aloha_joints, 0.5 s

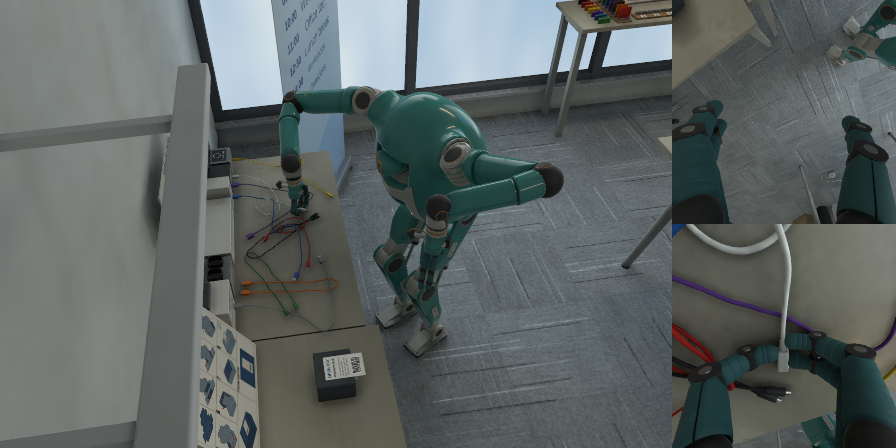R joints 58 74 -56 120 74 -79 -156, 378 -267 750, -6 3 -100, -82 -58 3, 6, tips 0 -13 129, 12 9 130, -12 10 130. L joints 83 122 -60 126 -68 82 -122, 332 422 995, 1 1 -100, -86 -51 -1, 126, tips 0 75 145, 12 -74 147, -12 -74 147. Torso joints 430. Base. Camera 1191 1276 2312, -39 -62 -69, -82 57 -5
[1.454, 2.127, -1.047, 2.199, -1.192, 1.434, -2.122, 1.00, 0.000, 0.075, 0.145, 0.012, -0.074, 0.147, -0.012, -0.074, 0.147, 1.009, 1.290, -0.983, 2.098, 1.293, -1.371, -2.727, 0.04, 0.000, -0.013, 0.129, 0.012, 0.009, 0.130, -0.012, 0.010, 0.130, 0.430, 0.000, 0.000, 0.000]

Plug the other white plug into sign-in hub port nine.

[1.454, 2.127, -1.046, 2.199, -1.192, 1.434, -2.121, 1.00, 0.000, 0.075, 0.145, 0.012, -0.074, 0.147, -0.012, -0.074, 0.147, 1.086, 1.294, -0.943, 2.097, 1.377, -1.445, -2.724, 0.00, 0.000, -0.007, 0.125, 0.012, 0.004, 0.127, -0.012, 0.005, 0.128, 0.430, 0.000, 0.000, 0.000]
